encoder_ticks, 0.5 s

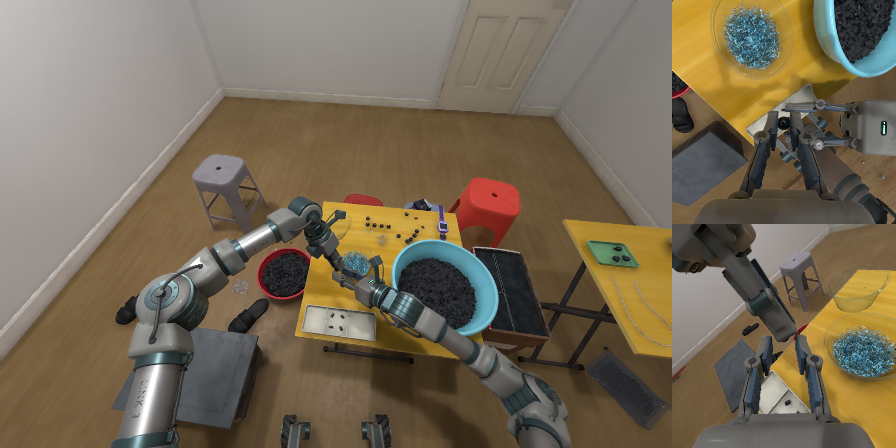R joints 58 38 -54 114 -141 37 40, 602 -16 183, 62 70 -36, 61 -71 -36, 30. L joints 108 16 -91 66 -70 78 9, 626 -3 203, -12 -36 -93, -61 -71 35, 14. Torso joints 136. Base. Head 0 52. Camera 257 -1 867, 62 0 -79, 0 -100 0
2711,2478,1432,3343,442,2464,2498,30,3280,2232,1012,2802,1252,2938,2149,14,136,0,0,2048,2048,2636

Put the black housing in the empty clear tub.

2710,2495,1462,3398,429,2606,2577,22,3279,2239,1002,2810,1223,2903,2174,8,136,0,0,2048,2047,2636
